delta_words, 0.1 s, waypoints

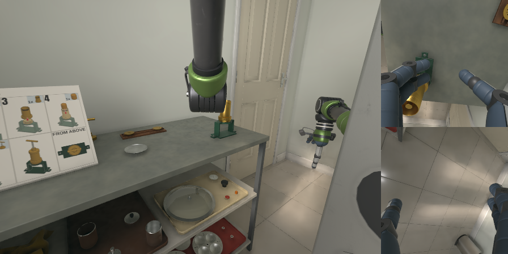R 581 369 765, 14 89 43, 35 -45 82, 126, tips 0 -75 146, 12 74 147, -12 74 147. L 39 106 846, -1 100 2, -63 -2 78, 43, tips 0 31 145, 12 -30 147, -12 -29 147. Base. Camera 1093, 0 30 95, 100 0 0

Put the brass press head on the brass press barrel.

R right 0 tipaway 0i500500500m500500500 L left 87 down 11 near 9 tipaway 1 ccw 5 tipleft 1 close 1t500500500i500500500m500500500 B500499500
